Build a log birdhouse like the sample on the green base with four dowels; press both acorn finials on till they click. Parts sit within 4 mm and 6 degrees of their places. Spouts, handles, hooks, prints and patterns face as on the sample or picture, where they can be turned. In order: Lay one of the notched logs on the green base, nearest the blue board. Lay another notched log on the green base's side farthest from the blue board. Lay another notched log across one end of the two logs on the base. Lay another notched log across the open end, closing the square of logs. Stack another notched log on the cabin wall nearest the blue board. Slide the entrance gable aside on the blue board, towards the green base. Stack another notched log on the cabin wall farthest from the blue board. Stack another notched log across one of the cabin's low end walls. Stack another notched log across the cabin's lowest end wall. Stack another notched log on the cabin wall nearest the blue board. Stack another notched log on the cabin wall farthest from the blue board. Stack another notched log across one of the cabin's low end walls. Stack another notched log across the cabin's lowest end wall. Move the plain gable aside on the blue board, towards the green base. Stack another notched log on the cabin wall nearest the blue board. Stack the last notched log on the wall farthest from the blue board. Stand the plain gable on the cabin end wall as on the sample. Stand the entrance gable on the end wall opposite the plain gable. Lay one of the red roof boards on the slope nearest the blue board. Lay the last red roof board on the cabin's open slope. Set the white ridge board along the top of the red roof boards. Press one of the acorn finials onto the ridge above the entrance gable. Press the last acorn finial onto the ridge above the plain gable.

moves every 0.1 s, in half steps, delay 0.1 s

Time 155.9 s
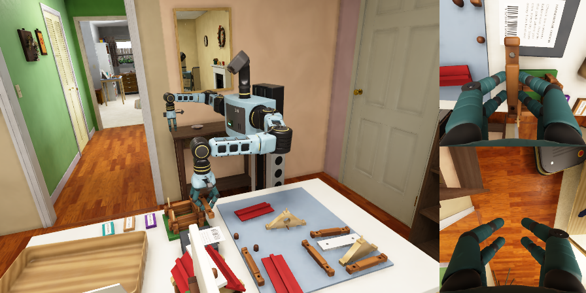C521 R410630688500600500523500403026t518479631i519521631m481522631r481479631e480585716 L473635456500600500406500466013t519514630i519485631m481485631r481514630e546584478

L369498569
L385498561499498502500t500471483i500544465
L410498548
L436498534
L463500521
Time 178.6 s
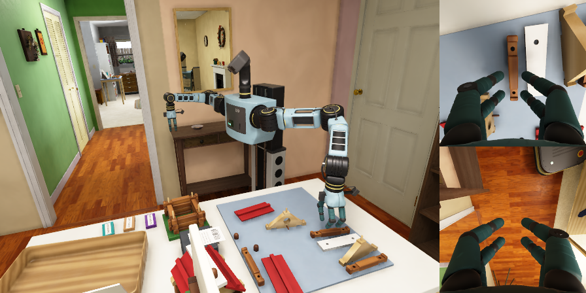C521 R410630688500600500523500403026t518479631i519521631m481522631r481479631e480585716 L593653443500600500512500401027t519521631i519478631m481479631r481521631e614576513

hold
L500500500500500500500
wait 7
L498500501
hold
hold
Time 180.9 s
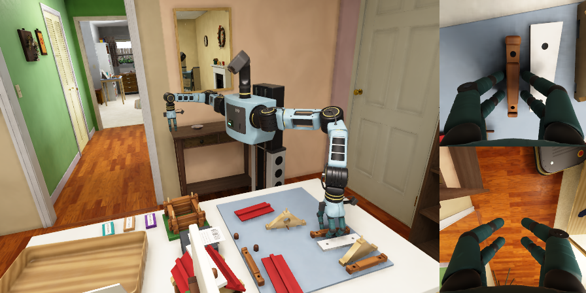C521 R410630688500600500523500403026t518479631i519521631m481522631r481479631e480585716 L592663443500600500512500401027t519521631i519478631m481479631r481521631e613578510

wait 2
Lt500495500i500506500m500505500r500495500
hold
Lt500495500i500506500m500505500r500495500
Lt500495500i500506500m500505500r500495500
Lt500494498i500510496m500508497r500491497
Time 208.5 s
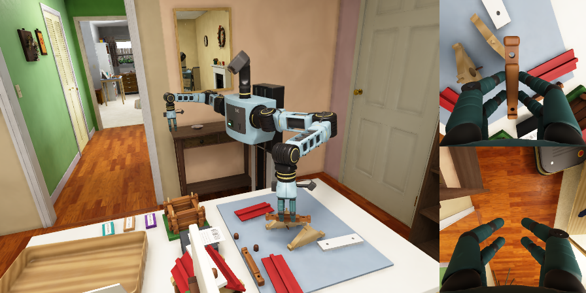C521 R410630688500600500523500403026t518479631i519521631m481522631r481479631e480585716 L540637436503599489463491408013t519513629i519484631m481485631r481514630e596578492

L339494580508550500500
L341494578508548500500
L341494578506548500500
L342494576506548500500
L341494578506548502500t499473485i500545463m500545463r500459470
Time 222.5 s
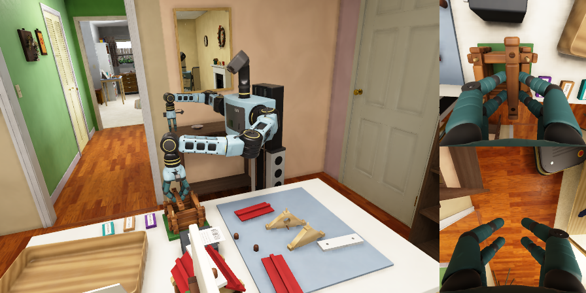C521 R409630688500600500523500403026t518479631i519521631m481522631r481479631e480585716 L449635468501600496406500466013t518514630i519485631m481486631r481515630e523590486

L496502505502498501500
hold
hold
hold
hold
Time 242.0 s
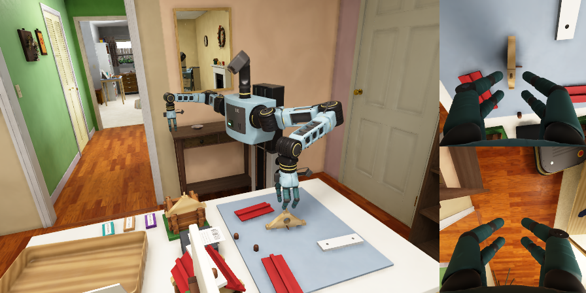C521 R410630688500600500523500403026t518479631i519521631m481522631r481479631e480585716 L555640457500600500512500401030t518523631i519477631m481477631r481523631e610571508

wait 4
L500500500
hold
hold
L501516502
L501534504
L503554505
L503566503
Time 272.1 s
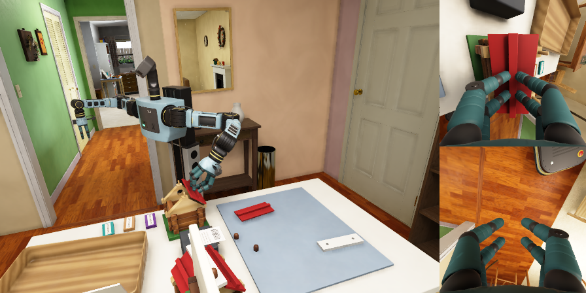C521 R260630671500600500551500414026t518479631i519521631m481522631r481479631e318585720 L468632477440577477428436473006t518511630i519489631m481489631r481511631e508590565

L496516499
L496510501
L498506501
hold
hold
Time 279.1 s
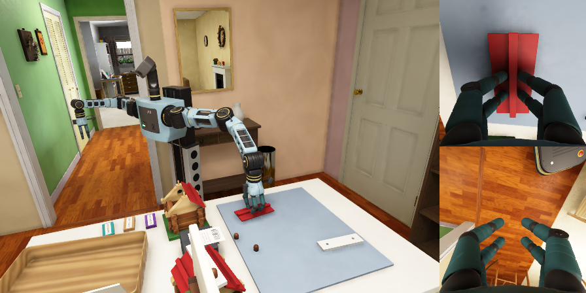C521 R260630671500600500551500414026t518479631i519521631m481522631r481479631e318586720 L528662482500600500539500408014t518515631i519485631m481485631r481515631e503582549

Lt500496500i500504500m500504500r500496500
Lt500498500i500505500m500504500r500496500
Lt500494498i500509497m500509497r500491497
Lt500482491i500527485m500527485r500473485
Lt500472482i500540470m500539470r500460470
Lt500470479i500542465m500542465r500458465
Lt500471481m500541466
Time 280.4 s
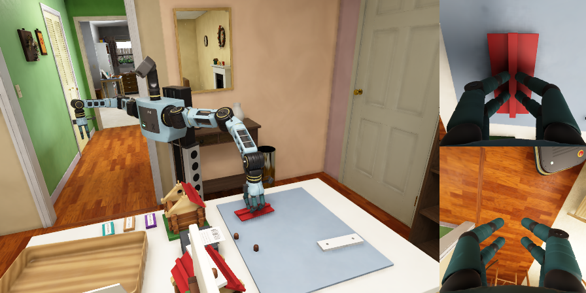C521 R261630671500600500551500414026t518479631i519521631m481522631r481479631e318586720 L528662482500600500539500408006t518511630i519489630m481489630r481511630e502580549

Le486470482
L500500500e487474480
L498486499500498500500e490472491
L494468498500496500500
L474436495498486499500
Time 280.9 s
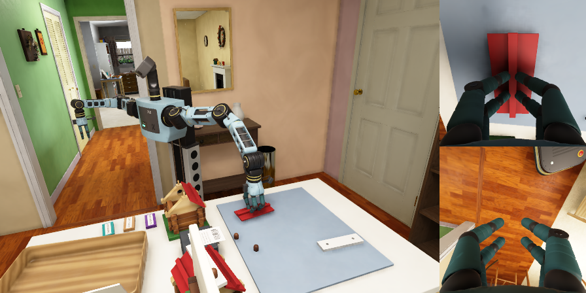C521 R261630671500600500551500414026t518479631i519521631m481522631r481479631e318586720 L527660481500600501540501408006t518511630i519489630m481489630r481511630e500575546

L448408492498474499500
L420384488500462500500
L403372483500452500500
L391370480500446500500
L383372480499442502500
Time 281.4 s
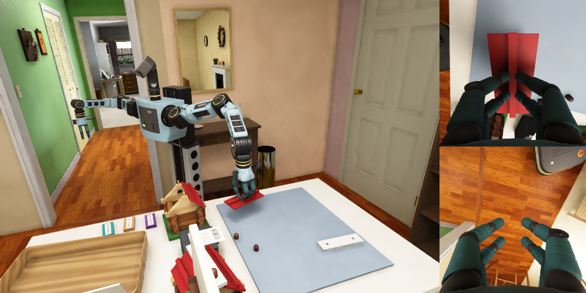C521 R261630671500600501551500414026t518479631i519521631m481522631r481479631e318585720 L513639479501600500562499421006t518511630i519489630m481489630r481511630e500563551

L373382477499438502500e483458501
L363394476499432502500
L353414476497428495500
L347430474492424485500
L347450474489426472500
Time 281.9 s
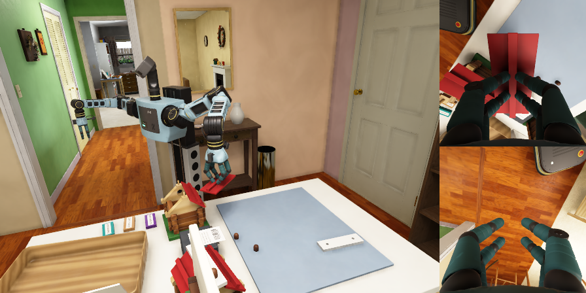C521 R261630671500600501551500414026t518479631i519521631m481522631r481479631e318586720 L486619474504600499590496457006t518511630i519489630m481489630r481511630e495554549

L351464475487428459500
L359478475489432451500
L366488475490434445500
L370508474497438443500
L372528475501440444500
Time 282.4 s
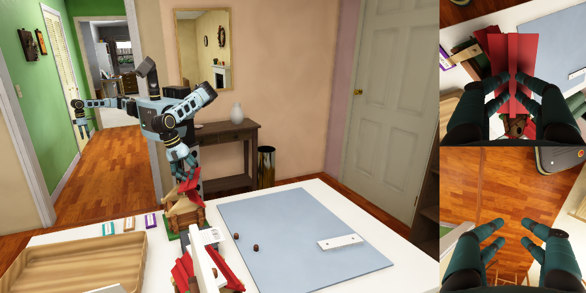C521 R260630671500600501551500414026t518479631i519521631m481522631r481479631e318586720 L459613469539592502592461503006t518511630i519489630m481489630r481511630e474547533

L384552478506446450500
L399566482507456458500
L426564490508468471500
L452550495505478483500
L475530499
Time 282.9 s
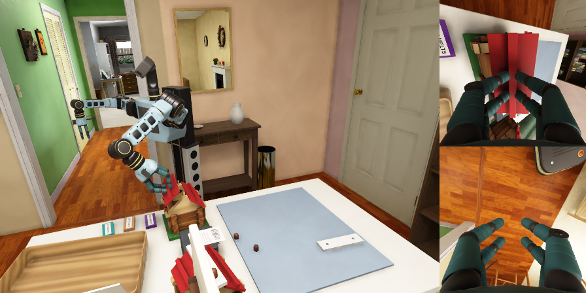C521 R260630671500600501551500414026t518479631i519521631m481522631r481479631e319586720 L440623465560577521573437525006t518511630i519489630m481489630r481511630e442556518

L492514500
Lt500472483m500541465
hold
hold
hold
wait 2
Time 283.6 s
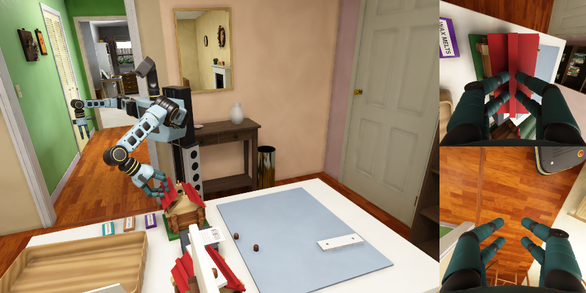C521 R260630671500600500551500414026t518479631i519521631m481522631r481479631e319586720 L439625465560577522572436527006t518511630i519489630m481489630r481511630e440558517

L503498503
hold
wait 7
L508508502
L512520503
L517532507499500502500
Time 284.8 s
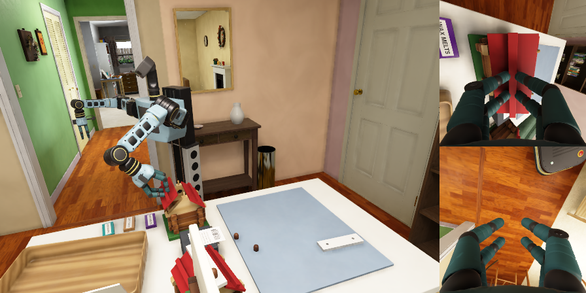C521 R260630671500600500551500414026t518479631i519521631m481522631r481479631e319586720 L440627466560577522572436527006t518511630i519489630m481489630r481511630e440558517

L519540507
L517536507
L513530504499500502500
L510522503
L508518502
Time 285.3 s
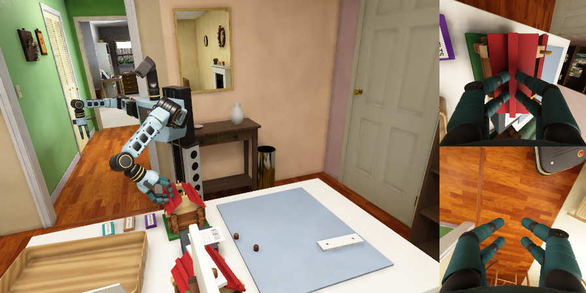C521 R260630671500600500551500414026t518479631i519521631m481522631r481479631e319586720 L442633466559577522572437527006t518511630i519489630m481489630r481511630e442560516

hold
hold
L503502503
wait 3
L501500502
hold
L501500504
L501500504
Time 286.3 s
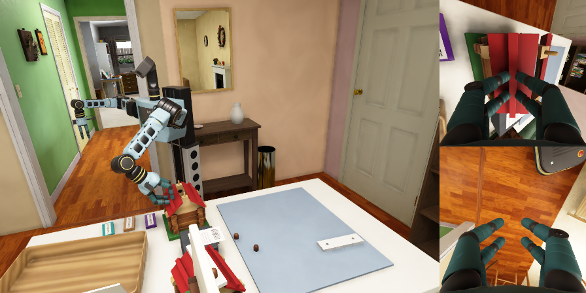C521 R260630671500600500551500414026t518479631i519521631m481522631r481479631e319586720 L443634467559578522573437527006t518511630i519489630m481489630r481511630e442560516

L501500504
hold
Lt500473483i500542464
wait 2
Lt500485493i500525486m500525486r500476487
Lt500499500i500499500m500499500r500499500
Lt500502500i500498500m500498500r500502500
Lt500504500i500496500m500496500r500504500
Lt500511500i500490500m500490500r500511500
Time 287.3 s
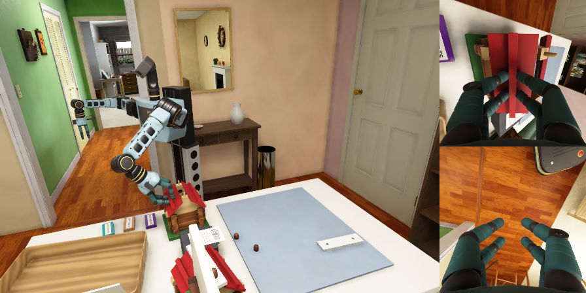C521 R260630671500600500551500414026t518479631i519521631m481522631r481479631e319586720 L442634467559578522573437527012t518514630i519486631m481486631r481513630e443560516

Lt500523500i500477500m500477500r500523500
Lt500525500i500481500m500482500r500525500
Lt500521499i500488500r500523499
Lt500505500m500496500r500516499
Lt500496501i500499500r500505500
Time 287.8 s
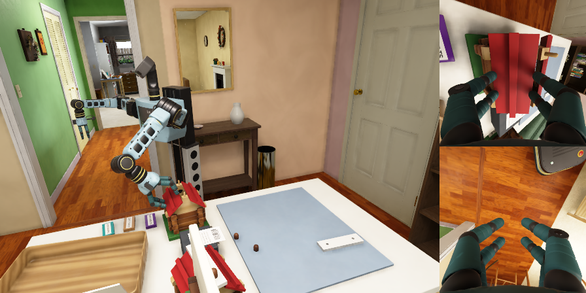C521 R260630671500600500551500414026t518479631i519521631m481522631r481479631e319586720 L443634467559578522573437527059t518541630i519466631m481467631r481541630e443560516

Lt500493501r500495501
Lr500492501
Lt500497500r500493501
hold
Li500502500m500502500
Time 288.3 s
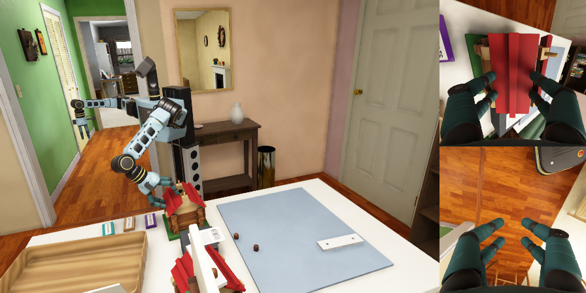C521 R260630671500600500551500414026t518479631i519521631m481522631r481479631e319586720 L442634467559578522573437527052t518534631i519466631m481466631r481535631e443560516

Lt500496499i500507499m500507499r500494499
L498494499t500493499i500511498m500511498r500490498
L490484497t500495499i500507499m500508499r500493499
L487464496498500506500t500498500i500502500m500502500r500497500
L487438494494500515500i500498501m500498501r500500501
L496426499487500532500t500501501i500496501m500495501r500500501e570454526
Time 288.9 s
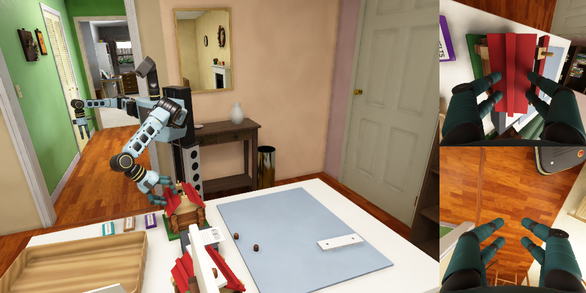C521 R260630671500600500551500414026t518479631i519521631m481522631r481479631e319586720 L441631466558578522573438528040t518530630i519474630m481474630r481530630e443558517

L510430503482500549500t500504501i500492501m500492501r500504501e616456539
L519442507477500562500
L521456508475500568500r500503500
L514466508476500564500i500498500m500498500
L509474507480500557500
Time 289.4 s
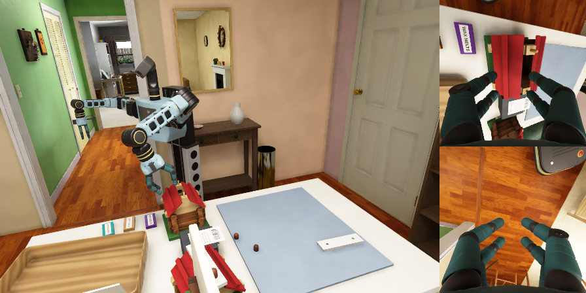C521 R261630671500600500551500414026t518479631i519521631m481522631r481479631e319585720 L442619466526596509590472534051t518534631i519467631m481467631r481533631e470553527

L505480505484502543500
L503486505489502530500
L503490503493500519500
hold
L501496502499500504500
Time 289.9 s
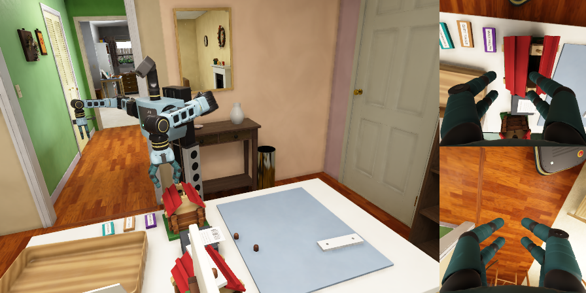C521 R260630671500600500551500414026t518479631i519521631m481522631r481479631e318585720 L443616467501600500594499535051t518534631i519466631m481466631r481534631e483558532

hold
hold
hold
B497505499
B493512496
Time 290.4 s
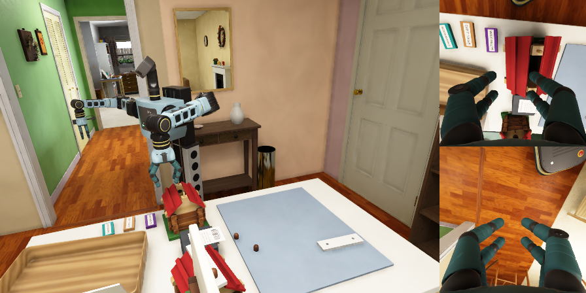C521 R261631671500600500551500414026t518479631i519521631m481522631r481479631e319585720 L443615467500600500594500535051t518534631i519466631m481466631r481534631e484558532

B488521492
B484530489
B479538487
B476544485
B473550483
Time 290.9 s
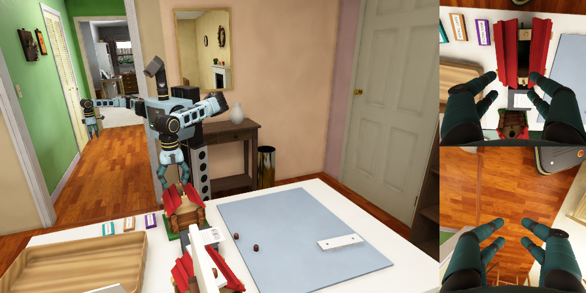C521 R281630672500600500548500412026t518479631i519521631m481522631r481479631e342585718 L455616461500600500595500531051t518534631i519466631m481466631r481534631e498558524

B471554482
B469557481
B468560480
B467561479
B468560479
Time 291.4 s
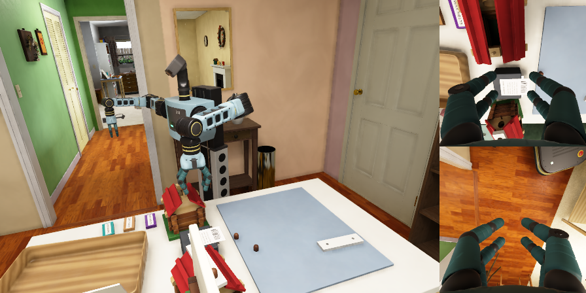C521 R319630672500600500541500409026t518479631i519521631m481522631r481479631e382585713 L476615448500600500597500524051t518534631i519466631m481466631r481534631e523558508

B469557480
B470554481
B473549483
B476544485
B480537487
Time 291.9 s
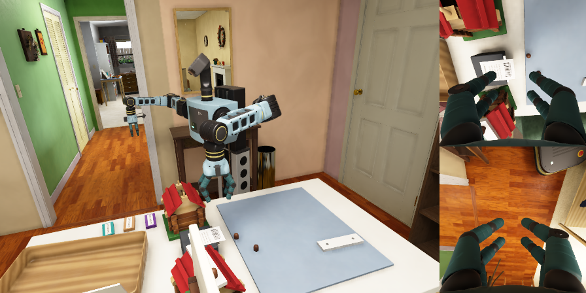C521 R353630669500600500535500406026t518479631i519521631m481522631r481479631e418585706 L494616435500600500599500517051t518534631i519466631m481466631r481534631e545558492

B484530490
L497498503 B488521493
B493512496
hold
hold
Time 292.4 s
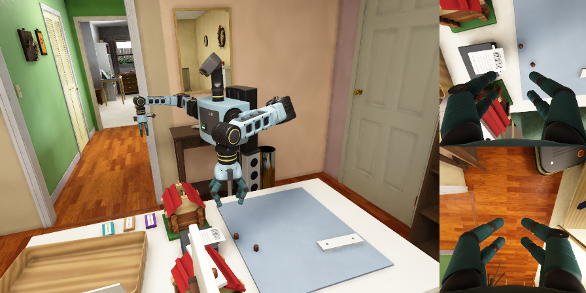C521 R365630667500600500533500405026t518479631i519521631m481522631r481479631e431585703 L501616430500600500599500515051t518534631i519466631m481466631r481534631e553558485

hold
hold
hold
hold
hold
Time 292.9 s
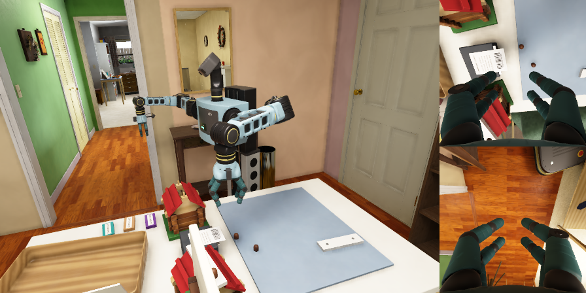C521 R364630667500600500533500405026t518479631i519521631m481522631r481479631e431585703 L500616430500600500599500515051t518534631i519466631m481466631r481534631e553558486

hold
L514504502500506500500
L535512501500514500500
L568526502500528500500
L599538503500542500500
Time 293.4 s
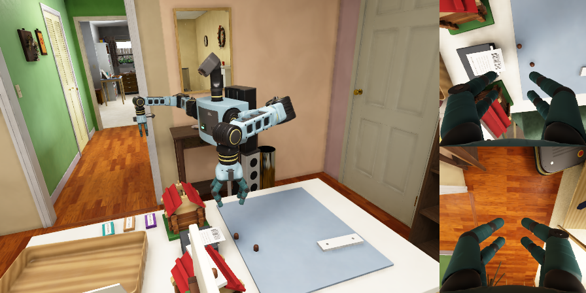C521 R364630667500600500533500405026t518479631i519521631m481522631r481479631e431585703 L504617430500600500600500508051t518534631i519466631m481466631r481534631e556560487

L626550504500556500500
L642556504500564500500
L652560505501568498500
L657562504501568498500
L659562505499568498500
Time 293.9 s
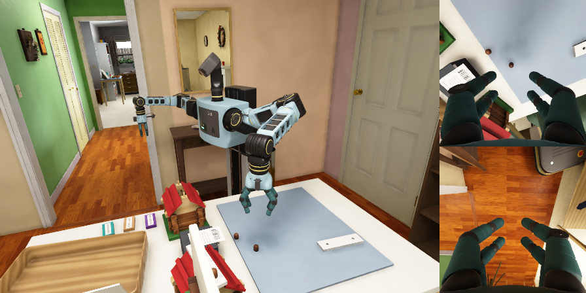C521 R364630667500600500533500405026t518479631i519521631m481522631r481479631e431585703 L531628430499600500594501467051t518534631i519466631m481466631r481534631e567558496

L659562505499568498500
L659560503499568498500
L659562505501570498500
L659560503499570498500
L659562505499570498500
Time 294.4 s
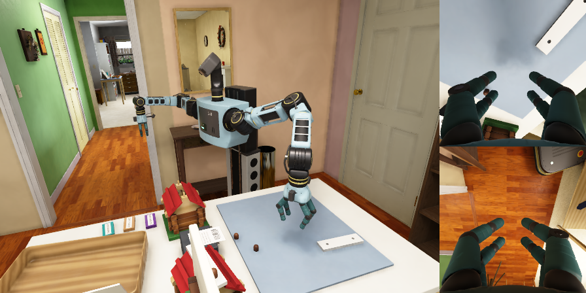C521 R364630667500600500533500405026t518479631i519521631m481522631r481479631e431585703 L562641430499600500568501427051t518534631i519466631m481466631r481534631e573561502

L655560504499568498500
L648556504499564498500
L630550503499558498500
L610540501499548496500
L581530502499536496500
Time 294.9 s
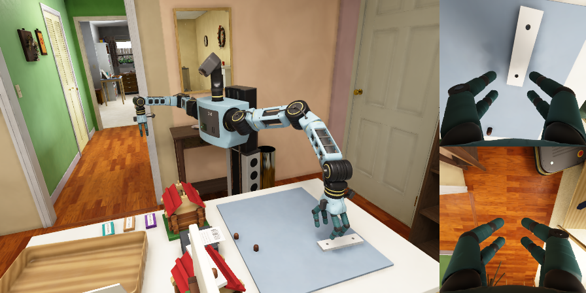C521 R364630667500600500533500405026t518479631i519521631m481522631r481479631e431585703 L590652431498600500532501405051t518534631i519466631m481466631r481534631e576570500

L556518501499524496500
L531510500499514498500
hold
L506500500
hold
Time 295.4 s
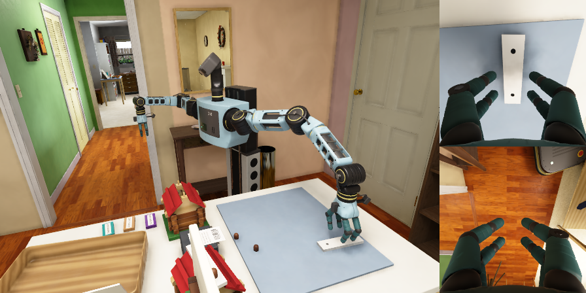C521 R364630667500600500533500405026t518479631i519521631m481522631r481479631e431585703 L597655431500600500521500402051t518534631i519466631m481466631r481534631e575573499

hold
hold
hold
hold
L498500501
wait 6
L502512501
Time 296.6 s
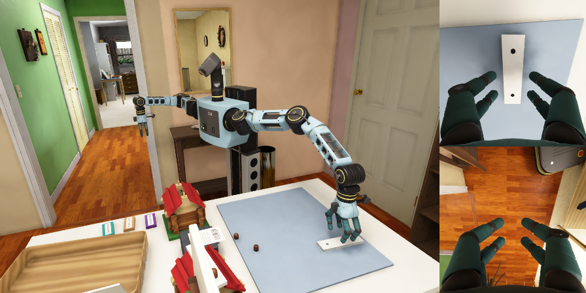C521 R364630667500600500533500405026t518479631i519521631m481522631r481479631e431585703 L597655431500600500522500402051t518534631i519466631m481466631r481534631e575573499

L502526501
L502538501
L502540501
L502538501
L500532500
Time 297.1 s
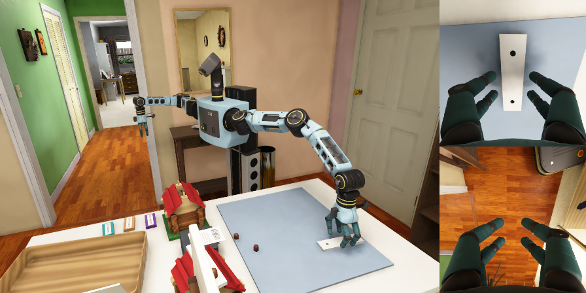C521 R364630667500600500533500405026t518479631i519521631m481522631r481479631e431585703 L597662431500600500522500402051t518534631i519466631m481466631r481534631e574576497

L499520502
hold
hold
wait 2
Lt500495500i500505500m500505500r500495500
hold
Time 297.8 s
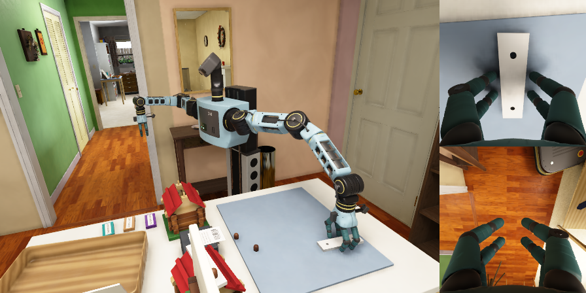C521 R364630667500600500533500405026t518479631i519521631m481522631r481479631e431585703 L597664431500600500522500402051t518534631i519466631m481466631r481534631e574577496

Lt500495500i500505500m500505500r500495500
Lt500495500i500505500m500505500r500495500
Lt500495500i500505500m500505500r500495500
Lt500494500i500505500m500505500r500495500
Lt500498500i500502500m500502500r500498500
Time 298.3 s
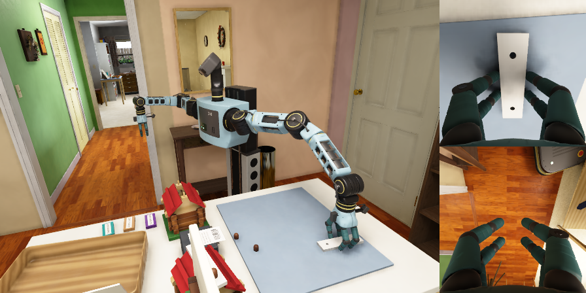C521 R364630667500600500533500405026t518479631i519521631m481522631r481479631e431585703 L597664431500600500522500402038t518526632i519472631m481473631r481527632e574577496

Lt500486495i500521493m500521493r500479493
Lt500474489i500539481m500539481r500462481
Lt500466482i500549469m500549469r500452469
Lt500468484r500454471
hold
hold
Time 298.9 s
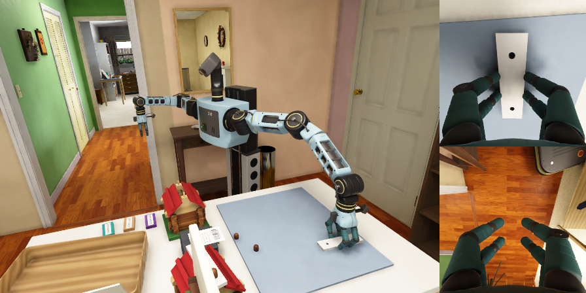C521 R364630667500600500533500405026t518479631i519521631m481522631r481479631e431585703 L597664431500600500522500402034t518523630i519474631m481474631r481524630e574577496

hold
L500490500e507504506
L498476501e509494511
L475462508500506500500
L441450519502518501500
L401444528500530500500
L371444537500540500500
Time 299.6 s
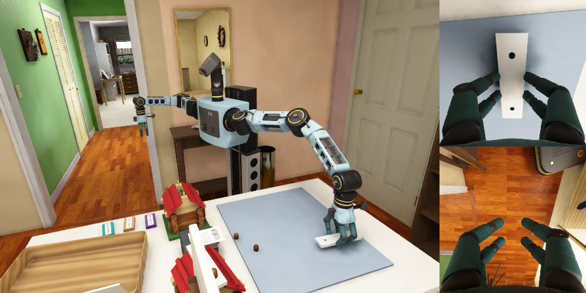C521 R364630667500600501533500405026t518479631i519521631m481522631r481479631e431585703 L592659432500600500517500401034t518523630i519474631m481474631r481524630e577571501

L353446542499546502500
L346448546501548502500e506450537
L343450548501550502500e503462528
L342450547501550502500e499470518
L343450548501550502500e494478507
